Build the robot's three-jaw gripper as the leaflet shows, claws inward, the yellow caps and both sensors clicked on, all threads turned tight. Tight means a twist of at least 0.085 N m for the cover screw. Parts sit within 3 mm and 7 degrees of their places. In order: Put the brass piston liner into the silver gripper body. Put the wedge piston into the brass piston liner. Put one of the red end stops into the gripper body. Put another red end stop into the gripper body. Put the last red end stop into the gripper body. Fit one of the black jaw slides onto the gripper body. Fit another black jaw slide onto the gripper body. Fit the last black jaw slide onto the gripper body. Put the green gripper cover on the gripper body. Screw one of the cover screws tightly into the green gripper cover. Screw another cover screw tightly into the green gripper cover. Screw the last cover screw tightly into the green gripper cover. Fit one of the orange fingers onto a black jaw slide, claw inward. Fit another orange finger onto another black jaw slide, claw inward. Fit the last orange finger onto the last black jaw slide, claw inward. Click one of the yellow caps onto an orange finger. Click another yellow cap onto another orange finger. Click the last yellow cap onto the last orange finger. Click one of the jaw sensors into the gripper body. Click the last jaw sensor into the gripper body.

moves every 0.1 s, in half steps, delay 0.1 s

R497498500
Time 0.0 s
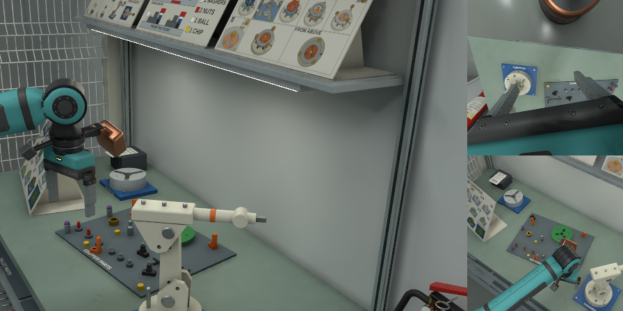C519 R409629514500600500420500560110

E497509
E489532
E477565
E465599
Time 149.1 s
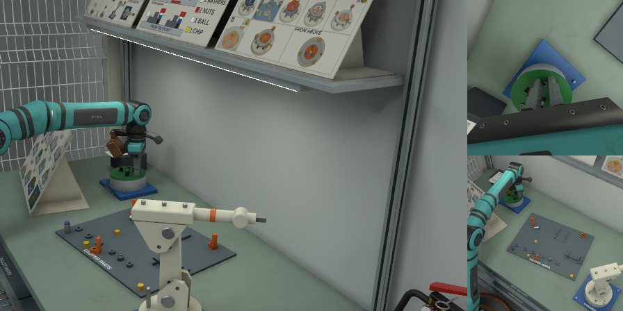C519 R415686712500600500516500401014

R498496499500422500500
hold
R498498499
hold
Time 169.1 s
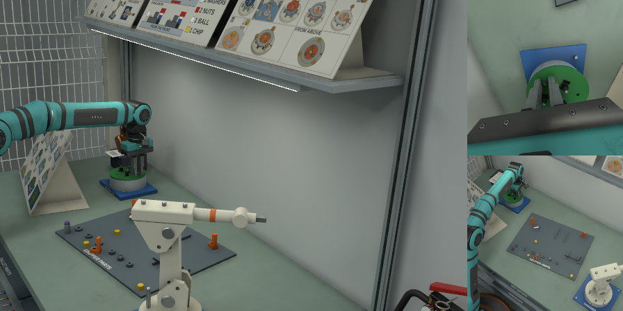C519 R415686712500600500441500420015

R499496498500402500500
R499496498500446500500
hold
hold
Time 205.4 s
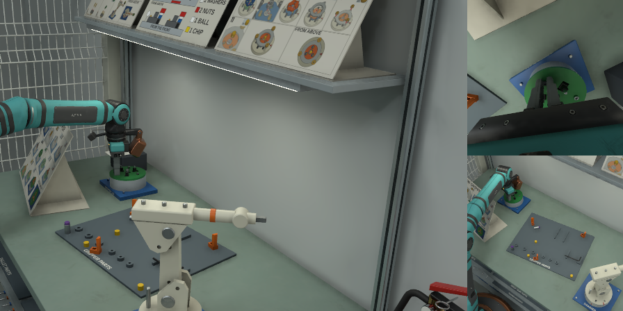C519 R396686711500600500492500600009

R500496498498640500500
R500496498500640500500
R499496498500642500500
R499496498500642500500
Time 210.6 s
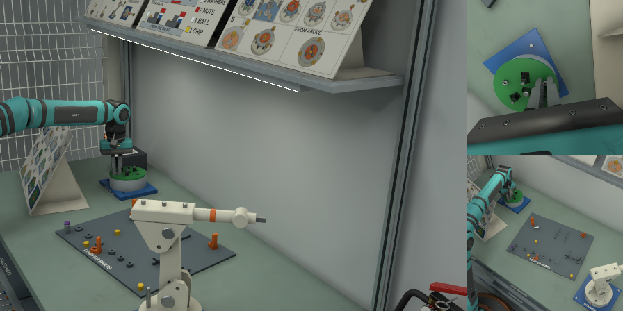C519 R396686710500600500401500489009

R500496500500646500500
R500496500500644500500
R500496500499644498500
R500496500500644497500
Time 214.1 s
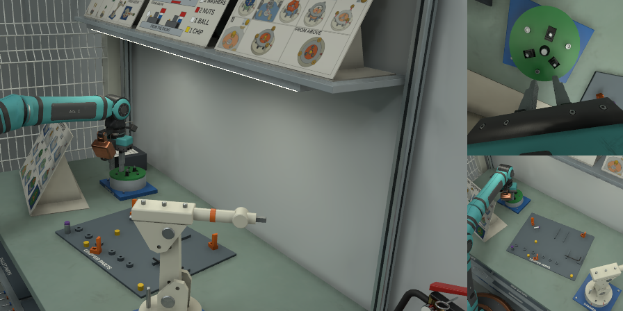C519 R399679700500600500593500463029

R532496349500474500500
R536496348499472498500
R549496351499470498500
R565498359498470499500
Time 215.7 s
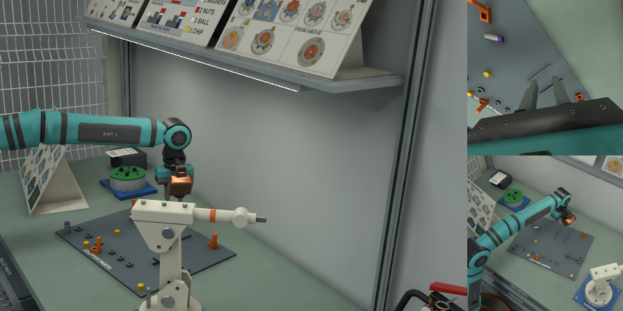C519 R461678624500600501594500534029

R622504408500476500500
R614512414499480497500
R587532433499486497500
R557548455499490497500
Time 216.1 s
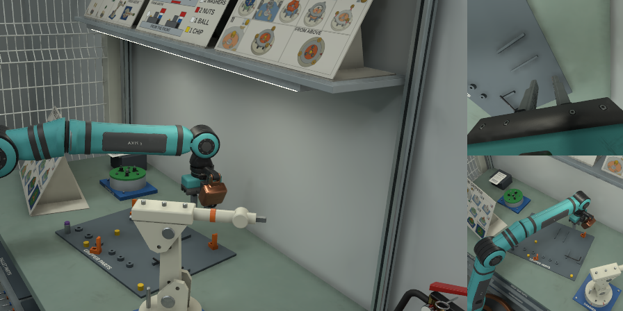C519 R481680609499600500588500547029

R528542478
R510524490
hold
hold
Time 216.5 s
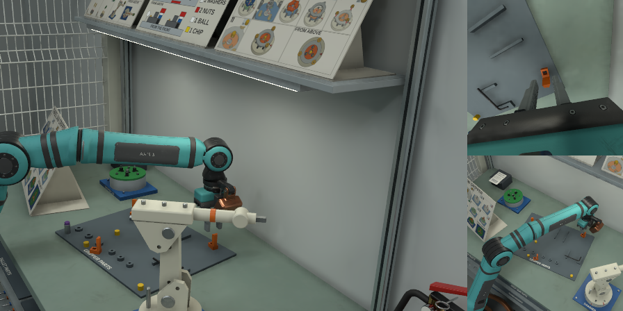C519 R486686605500600500587500550029

hold
hold
R497520501
R496544502
R496560502
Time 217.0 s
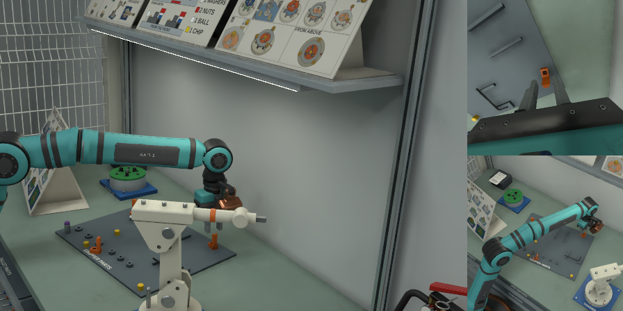C519 R486688605500600500587500550029

R497560501
R496548500
R497536498
R497520498
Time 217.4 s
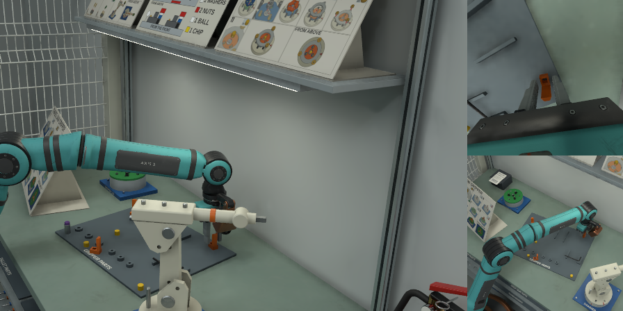C519 R486698605500600500587500550029

R498508499
hold
hold
hold
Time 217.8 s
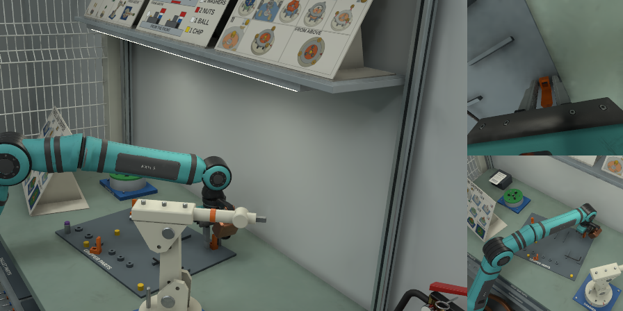C519 R486700605500600500587500550029

R497496501500500500471
hold
hold
hold
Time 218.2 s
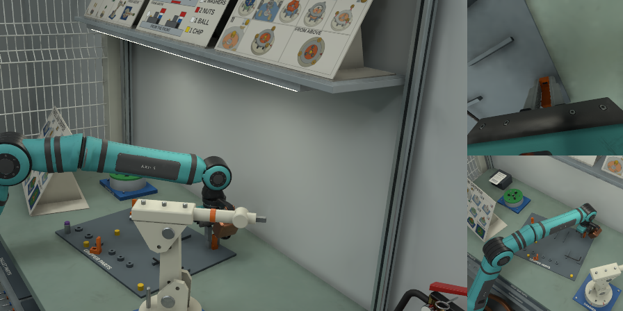C519 R486700605500600500587500550017

R498492499
R496466500
R494438503
R477416524500498500500
R461412549500494500500
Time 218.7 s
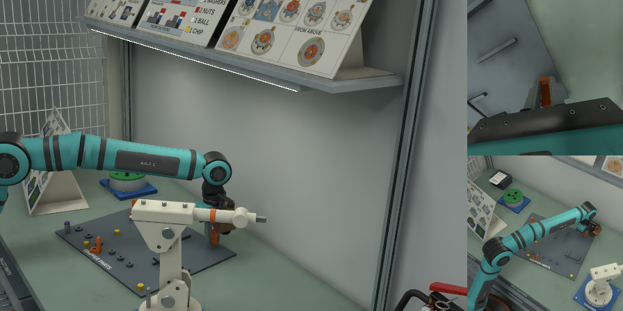C519 R485693606500600500587500550017

R435430581500490500500
R418454605500488500500
R407476619500486500500
R405484624500484500500
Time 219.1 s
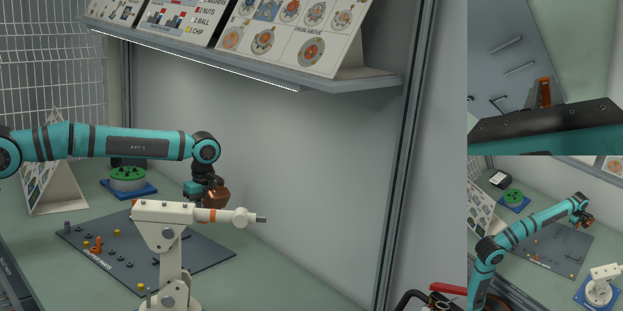C519 R474684621500600500584500555017

R403486625502482501500
R402486624502480501500
R401488626502478501500
R400488625502478501500
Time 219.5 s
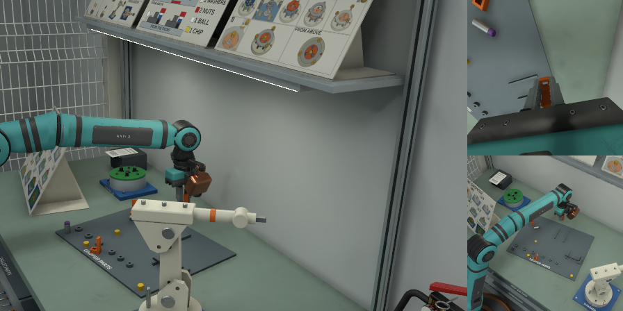C519 R458682642500600500577500564017

R401488626502478501500
R403486625501478501500
R402486624500478500500
R402486626500476500500
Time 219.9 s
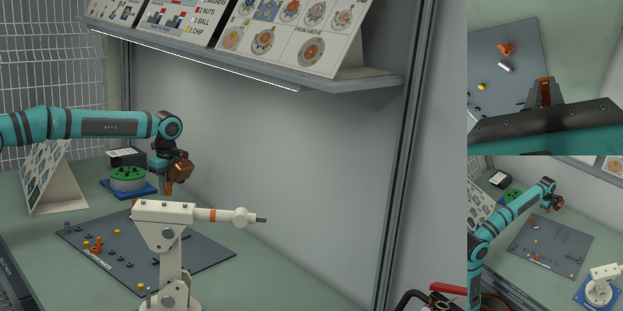C519 R442681663500600500568500573017

R401488625500476500500
R402488625501478502500
R401488626503480500500
R402488626503480500500
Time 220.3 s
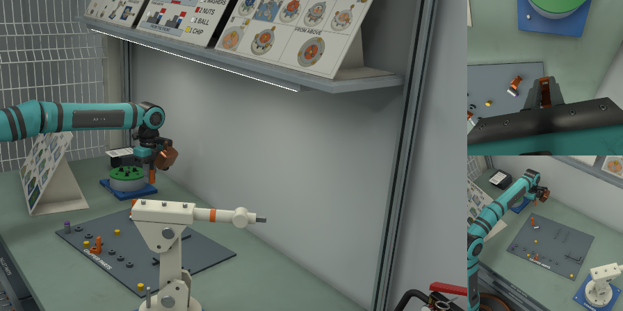C519 R426679684500600499558501581017

R403488626503480500500
R403488625501482502500
R404490625501484502500
R406492621500486500500
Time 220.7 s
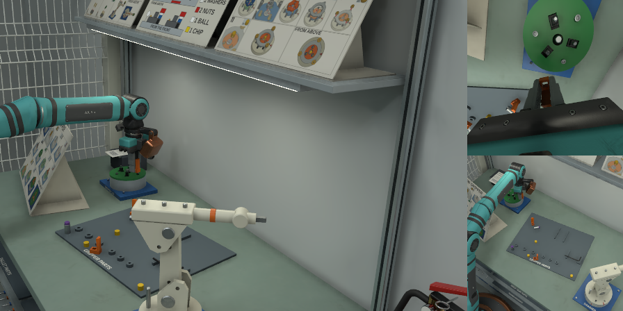C519 R411677704500600500549500587017

R420500602500488500500
R438508579
R461512547503496501500
R482510522503498501500
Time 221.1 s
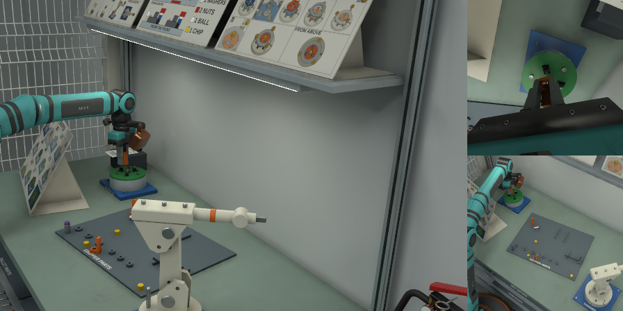C519 R399679719500600499544501590017

hold
hold
hold
hold
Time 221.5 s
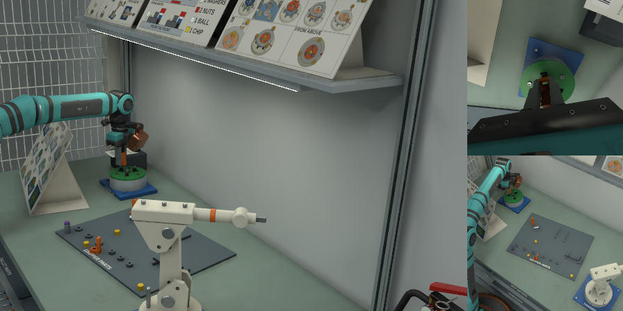C519 R399679720500600500544500590017

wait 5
R500504496
R500508496
R500512496
R499512498
R499512498
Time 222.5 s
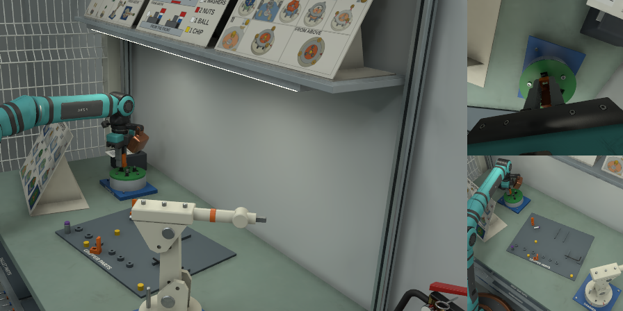C519 R399681720500600500544500590017

R499510498
R499506498
hold
hold
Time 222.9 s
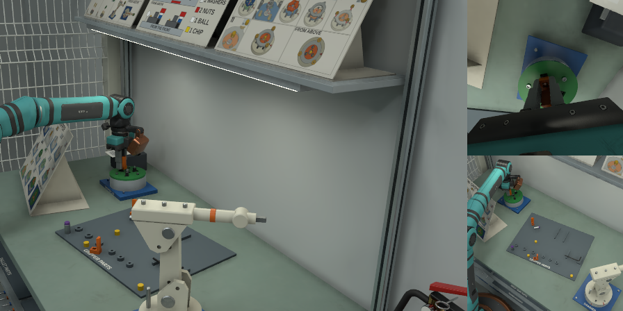C519 R399683720500600500544500590017

hold
R497506499
R497514499
R499514498
R499508498
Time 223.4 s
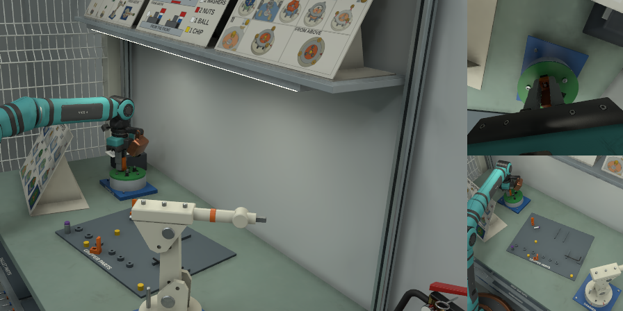C519 R399685720500600500544500590017

hold
hold
hold
R499498498500500500512
hold
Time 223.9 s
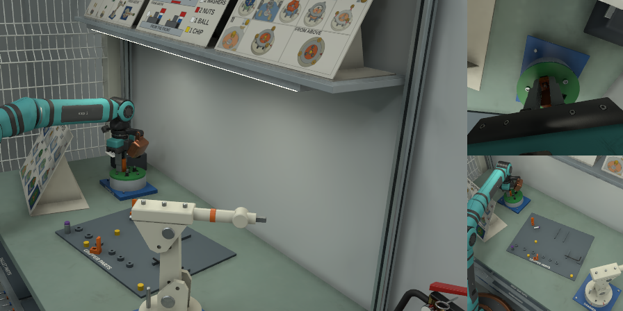C519 R399686720500600500544500590017

hold
hold
R499480498
R499450498
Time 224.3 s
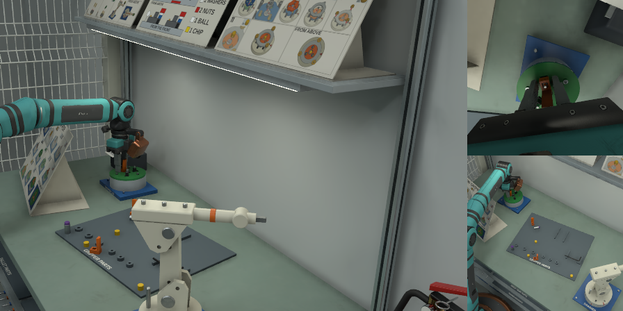C519 R399685720500600500544500590029

R499412494
R498382483500498500500
R500382453
R500406413500496500500
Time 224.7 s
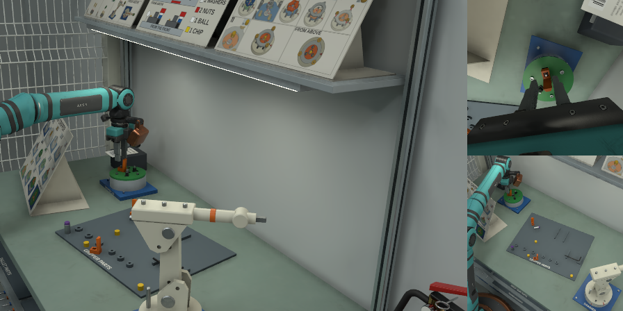C519 R399669718500600500543500590029

R500440376500496500500
R501472353500494500500
R501488341500492500500
R502498336500492500500
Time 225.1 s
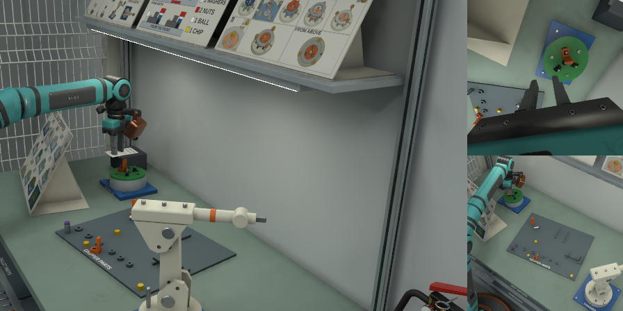C519 R399662696500600501541500591029

R501500335500490500500
R502502336499490498500
R502502337497490499500
R502502336497490499500
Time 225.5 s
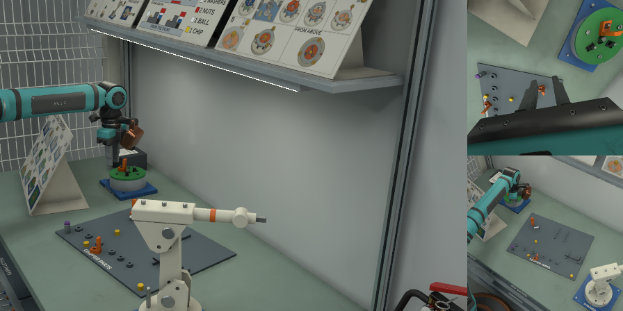C519 R400663669500600501535499594029

R500500335498490501500
R500500334498490501500
R500500335497490499500
R501500336497490499500
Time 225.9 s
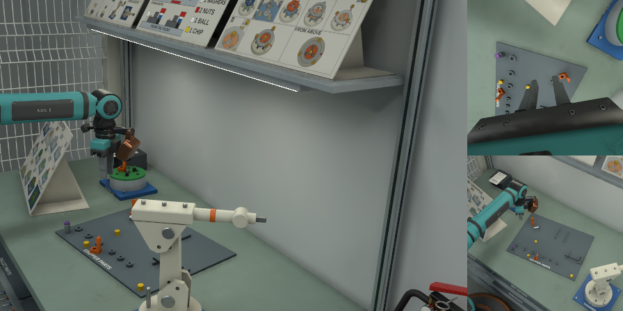C519 R400663641499600501530499595029

R501500336497490499500
R501500335498492499500
R501504335498492499500
R502510338498492499500
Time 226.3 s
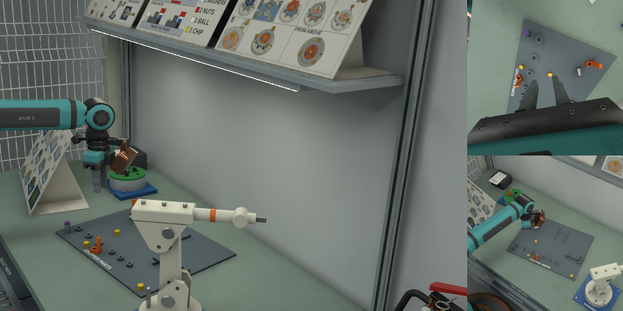C519 R401664614500600501525500597029

R500534355
R501570386498494500500
R501600424
R501616459
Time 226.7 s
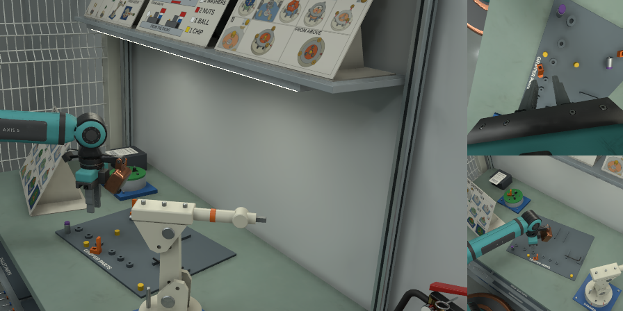C519 R401673594500600500522500598029

R498598484
R497560495
R498524498500500498500
hold
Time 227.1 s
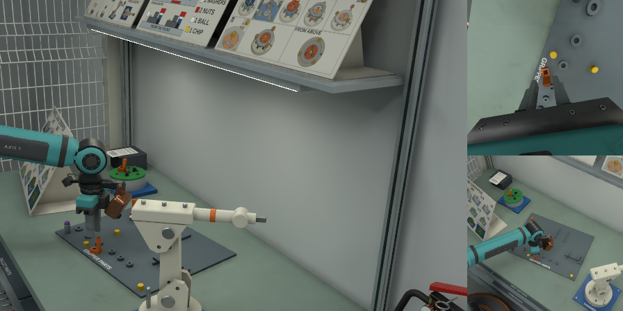C519 R401686592499600500521500598029

hold
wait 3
R496498501
hold
hold
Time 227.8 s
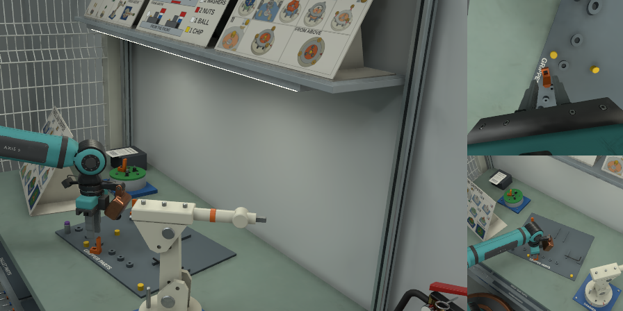C519 R401686592500600500521500598029

hold
R498522500
R498544502
R498560502
R498560500
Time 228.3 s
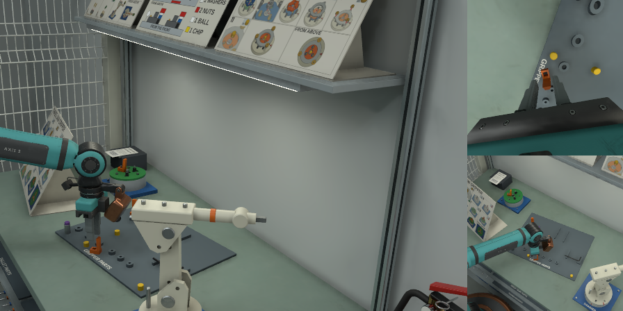C519 R401691592500600500521500598029

R498548498
R496536499
R498520498
hold
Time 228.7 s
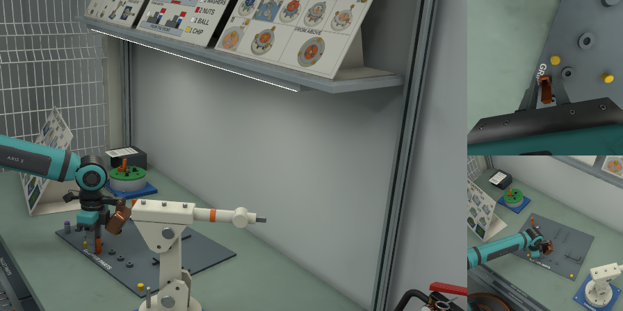C519 R401699592500600500521500598029

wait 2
R498498500
hold
R498498500500500500471
hold
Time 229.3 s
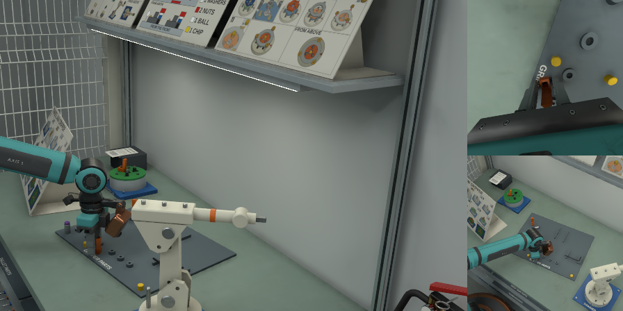C519 R401700592500600500521500598029

hold
hold
R498482498
R498454500
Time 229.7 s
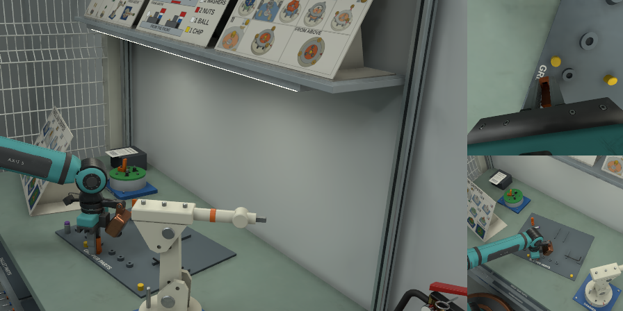C519 R401700592500600500521500598017

R500426516500496500500
R499410543500486500500
R501420582500474500500
R502442618500458500500
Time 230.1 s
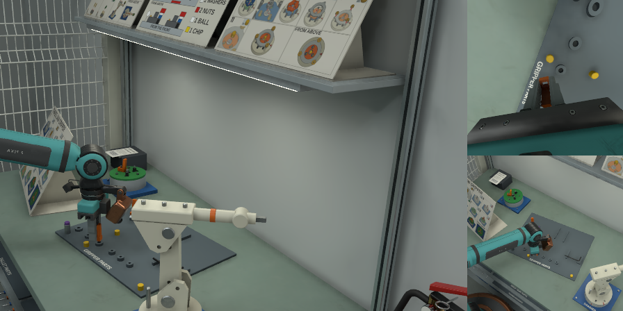C519 R401687598500600499515501599017

R503466641502446500500
R504480652502436500500
R503486656502430500500
R503486659502422500500
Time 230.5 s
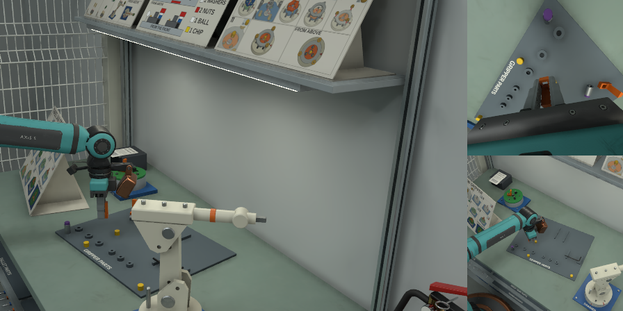C519 R403683622500600499482501598017

R503486659502418500500
R504488658502414501500
R505486657502412501500
R503488658502412501500
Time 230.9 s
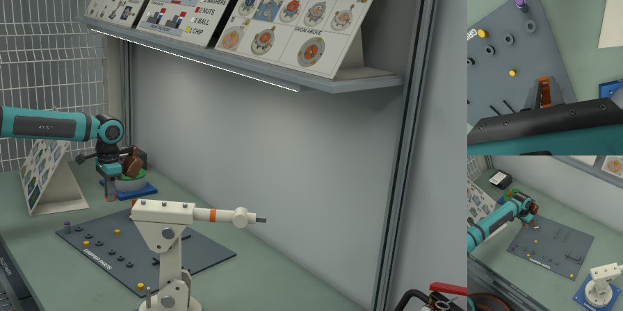C519 R404680648501600499438501579017

R503488658502414501500
R504488658501416501500
R503488659501418502500
R504488660501422502500
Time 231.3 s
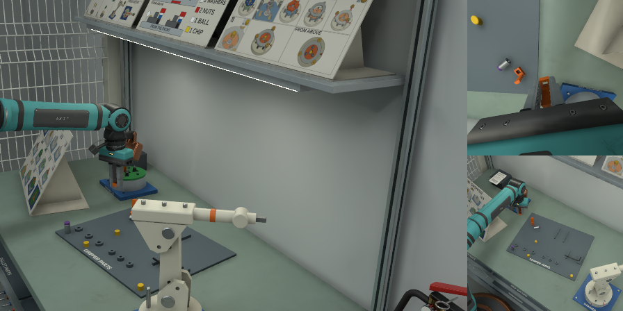C519 R405678674500600499409500541017

R504488658503428501500
R504488654502436499500
R504494638502448500500
R502504612502462500500
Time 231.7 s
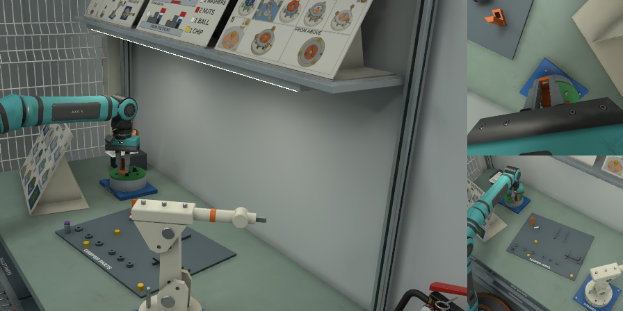C519 R405677699500600499400500504017

R501512578502476500500
R499512542
R499508516
hold
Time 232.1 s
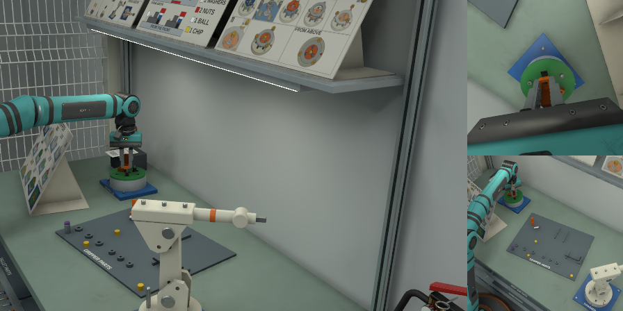C519 R406679710500600500400500493017

hold
hold
hold
R500504498
R500508498
